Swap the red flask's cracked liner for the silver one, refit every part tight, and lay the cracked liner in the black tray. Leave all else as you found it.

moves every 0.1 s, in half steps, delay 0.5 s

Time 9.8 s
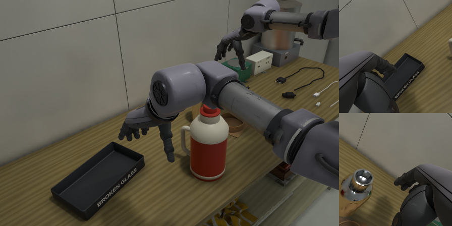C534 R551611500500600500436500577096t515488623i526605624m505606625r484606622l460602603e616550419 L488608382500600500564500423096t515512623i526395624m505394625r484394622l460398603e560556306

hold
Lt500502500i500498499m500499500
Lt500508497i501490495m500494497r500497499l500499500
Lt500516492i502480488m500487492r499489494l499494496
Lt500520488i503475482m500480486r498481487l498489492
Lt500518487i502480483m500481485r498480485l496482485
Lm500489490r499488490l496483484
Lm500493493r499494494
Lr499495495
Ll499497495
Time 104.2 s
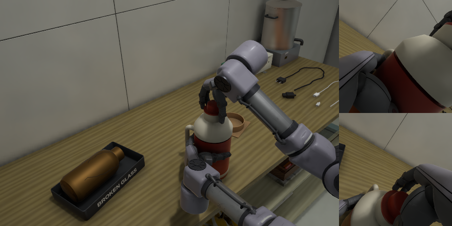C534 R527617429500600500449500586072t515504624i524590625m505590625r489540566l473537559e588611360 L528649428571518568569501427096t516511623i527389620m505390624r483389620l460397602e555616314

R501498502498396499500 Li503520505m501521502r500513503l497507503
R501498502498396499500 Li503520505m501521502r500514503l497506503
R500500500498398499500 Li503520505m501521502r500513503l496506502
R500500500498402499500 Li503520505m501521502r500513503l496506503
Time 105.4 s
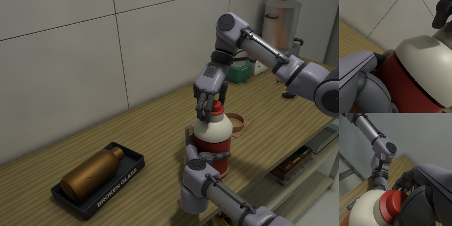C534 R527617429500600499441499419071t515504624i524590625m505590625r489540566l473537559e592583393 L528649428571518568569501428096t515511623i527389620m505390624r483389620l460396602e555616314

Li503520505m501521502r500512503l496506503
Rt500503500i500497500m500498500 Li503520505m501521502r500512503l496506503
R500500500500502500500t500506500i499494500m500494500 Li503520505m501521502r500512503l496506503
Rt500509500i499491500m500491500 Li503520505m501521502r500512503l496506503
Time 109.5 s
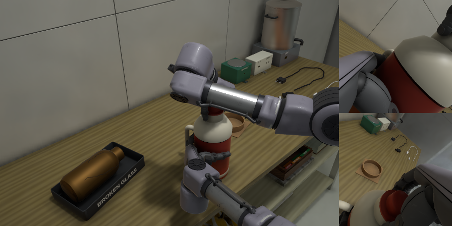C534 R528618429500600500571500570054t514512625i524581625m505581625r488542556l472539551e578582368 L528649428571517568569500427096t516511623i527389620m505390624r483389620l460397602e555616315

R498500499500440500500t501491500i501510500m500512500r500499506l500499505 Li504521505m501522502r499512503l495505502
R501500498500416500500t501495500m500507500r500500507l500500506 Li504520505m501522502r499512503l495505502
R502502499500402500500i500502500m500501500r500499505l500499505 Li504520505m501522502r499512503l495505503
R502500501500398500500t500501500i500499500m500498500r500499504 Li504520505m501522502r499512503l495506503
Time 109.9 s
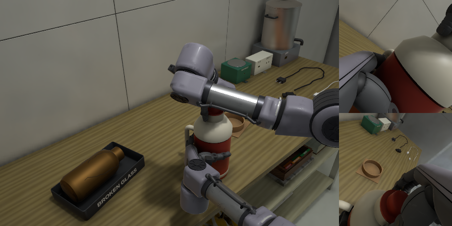C534 R528618429500600500571500571057t514510625i524583625m505582625r488542556l472539551e578582368 L528649428571517568569501428096t516511623i527389620m505390624r483389620l460397602e555616314

R501500502500394500500t500501500i500498500m500497500 Li504520505m501522502r499512503l495506503
R499498502502396501500i500498500 Li504520505m501522502r499512503l495507503
R499500502502394501500 Li504520505m501522502r499512503l495506502
R500498500502396501500 Li504520505m501522502r499512503l495506502
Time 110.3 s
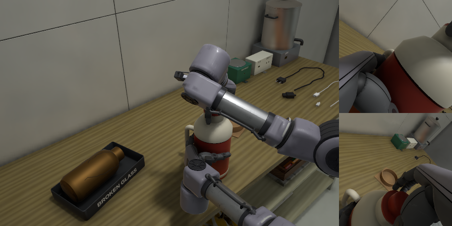C534 R527618429500600500531500595076t515503624i525593626m505593625r489541563l473538557e581597363 L528649428571517568569501427096t515511623i527389620m505390624r483389620l460397602e555616314

R500498500500396500500 Lt498467501i504520505m501522502r499512503l495506502
R500498500500396500500 Li504520505m501522502r499512503l495506502
R499498502500396500500 Li504520505m501522502r499512503l495505502
R499498502498396499500 Li504520505m501522502r499512503l495505502
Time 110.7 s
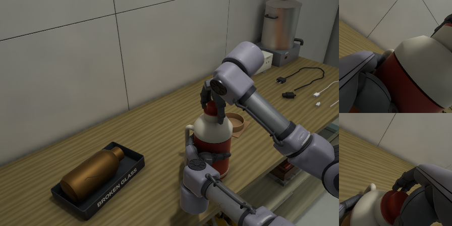C534 R527618429500600500451500587072t515503624i524590626m505590625r489540566l473537559e589612361 L528649428571517568569501427096t515511623i527389620m505390624r483389620l460397602e555616314

R501498502498396499500 Li504520505m501522502r499512503l495505502
R501498502498396499500 Li504520505m501522502r499512503l495505503
R501500502498394499500 Li504520505m501522502r499512503l495505503
R499498502498398499500 Li504520505m501522502r499512503l495506503
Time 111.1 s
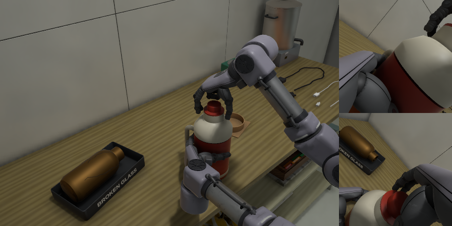C534 R527618429500600501409500540072t515503624i524590626m505590625r489540566l473537559e593614369 L528649428571517568569501428096t515511623i527389620m505390624r483389620l460397601e555616314

R500498500498410499500 Li504520505m501522502r499512503l495507503
R500498500498430499500 Li504520505m501522502r499512503l495507503
R500500500500450500500 Li504520505m501522502r499512503l495506502
R500498500500464500500 Li504520505m501522502r499512503l495506502
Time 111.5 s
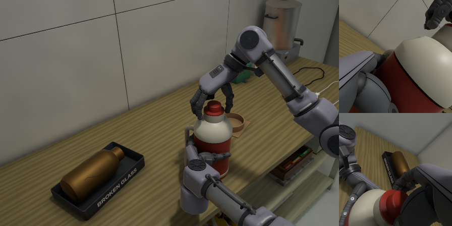C534 R527618429500600501405500468072t515503624i524590626m505590625r489540566l473537559e597607384 L528650428571517568569501428096t515511623i527389620m505390624r483389620l460396602e555616314

R500498500500478500500 Li504520505m501522502r499512503l495506502
Li504520505m501522502r499512503l495505502
R500502500 Li504520505m501522502r499512503l495505502
Li504520505m501522502r499512503l495505502
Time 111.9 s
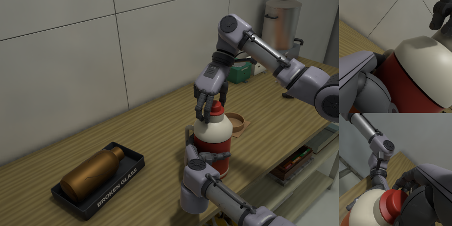C534 R528618429500600500441500420072t515503624i524590626m505590625r489540566l473537559e592582393 L528649428571517568569501428096t515511623i527389620m505390624r483389620l460397602e555616314

Rt500503500i500498500m500498500 Li504520505m501522502r499512503l495506503
R500500500500502500500t500507500i500495500m500494500 Li504520505m501522502r499512503l495506503
Rt500510500i499492500m500491500 Li504520505m501522502r499512503l495506502
R500500500500502500500t500511500i499490500m500490500 Li504520505m501522502r499512503l495506502
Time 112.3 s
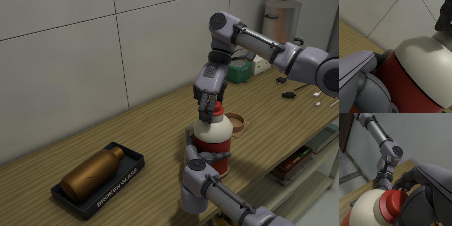C534 R528618429500600500449500414072t515503624i524590626m505590625r489540566l473537559e591571394 L528649428571517568569501427096t515511623i527389620m505390624r483389620l460397602e555616314

Rt500511500i499490500m500490500 Li504520505m501522502r499512503l495506502
Rt500499500i500500499m500499500 Li504520505m501522502r499512503l495505502
R498500501500504500500t501518498i499493499m500492498r500500499l500501499 Lt498467501i504520505m501522502r499512503l495505502
R498500501500518500500t503535492i499484498m500484495r500500497l500500498 Li504520505m501522502r499512503l495505502
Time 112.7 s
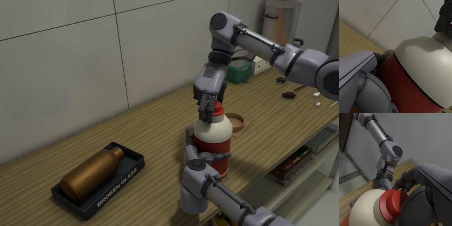C534 R528618429500600500448500414060t515510624i524585626m505584625r489540566l473537559e591574393 L528649428571517568569501427096t515511623i527389620m505390624r483389620l460397602e555616314

R499500502500532500500t505546486i498478496m500479493l500500497 Li504520505m501522502r499512503l495505502
R502500501500546500500t505544486i498478496m500479493r500500497 Lt498467501i504521505m501522502r499512503l495505502
R500500500500568500500t506546484i498475495m500476492r500500497l500500498 Li504521505m501522502r499512503l495505502
R498500499500588500500l500500498 Li504520505m501522502r499512503l495505502
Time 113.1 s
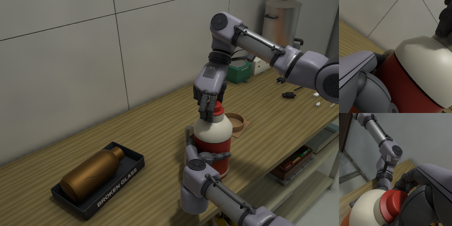C534 R527618429500600500447500415054t514512624i524581625m505580626r489540565l473537559e591575393 L528649428571517568569500427096t515511623i527389620m505390624r483389620l460397601e555616314

R499502498500598500500r500500497l500500498 Li504520505m501522502r499512503l495505502
R499502498499602502500 Li504521505m501522502r499512503l495505502
R498502499499606502500r500501497l500501498 Li504521505m501522502r499512503l495505502
R498502499500606500500 Li504520505m501522502r499512503l495505502
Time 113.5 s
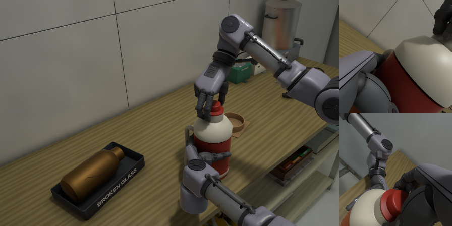C534 R528618429500600500428500431051t514514624i524581625m505580625r489540562l473537556e593588392 L528649428572517568569500427096t516511623i527389620m505390624r483389620l460397601e555616314

R496500499500604500500 Li504520505m501522502r499512503l495505502
R496502499502604501500r500501499l500501499 Li504521505m501522502r499512503l495505502
R498502499502604499500 Li504521505m501522502r499512503l495505502
R498502501502604499500 Li504521505m501522502r499512503l495505502
